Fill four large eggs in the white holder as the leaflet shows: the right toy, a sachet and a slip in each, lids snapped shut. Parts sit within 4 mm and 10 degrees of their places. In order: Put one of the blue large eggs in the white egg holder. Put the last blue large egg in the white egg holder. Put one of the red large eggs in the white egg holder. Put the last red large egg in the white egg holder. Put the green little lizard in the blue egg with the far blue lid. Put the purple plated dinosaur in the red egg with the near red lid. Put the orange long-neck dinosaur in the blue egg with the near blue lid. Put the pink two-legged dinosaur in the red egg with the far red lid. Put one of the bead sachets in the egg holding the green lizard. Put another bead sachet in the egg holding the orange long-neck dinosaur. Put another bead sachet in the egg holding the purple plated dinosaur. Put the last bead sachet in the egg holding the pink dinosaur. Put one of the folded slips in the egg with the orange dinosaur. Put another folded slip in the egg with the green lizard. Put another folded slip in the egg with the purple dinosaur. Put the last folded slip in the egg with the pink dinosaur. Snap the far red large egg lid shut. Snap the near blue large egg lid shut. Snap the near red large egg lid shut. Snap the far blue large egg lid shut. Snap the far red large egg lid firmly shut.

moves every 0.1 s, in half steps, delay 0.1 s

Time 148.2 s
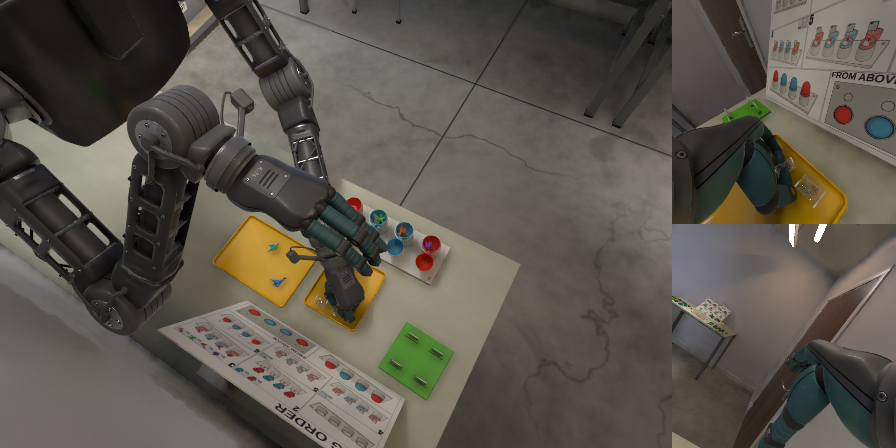C563 R494618307542587474574450454096t515488623i521606624m504606625r487607622e407662306 L483749322480597484439501579005t518469606i518441608m507456567r490459560e460685437

L504472504498498502500
L507464508498498506500m500500501
L521454519494498508500t500499500
L536448534489496511500
L554452558487494517500
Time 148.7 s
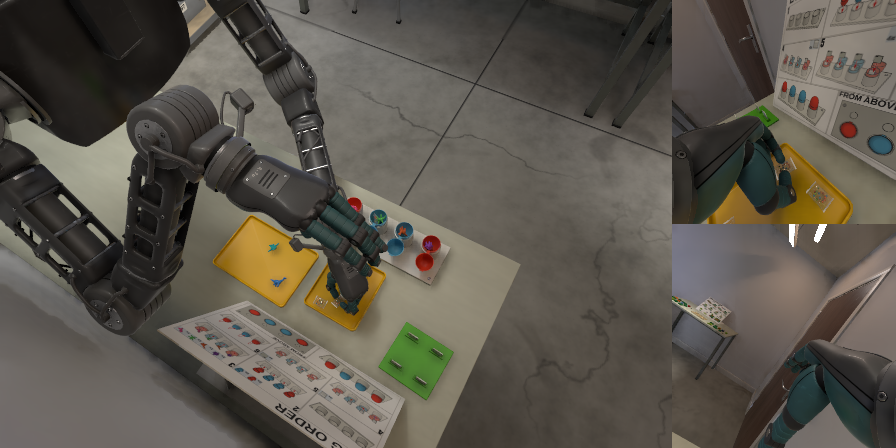C563 R494618307542587474574450454096t515488623i521606624m504606625r487607622e407662306 L486739324477595480438501578006t517469606i518441608m507456568r490459561e462685441

L570456571483492523500e539490579
L581464581478490525500e539486587
L587470588476488527500
L586476592476488529500
L586480590476490527500
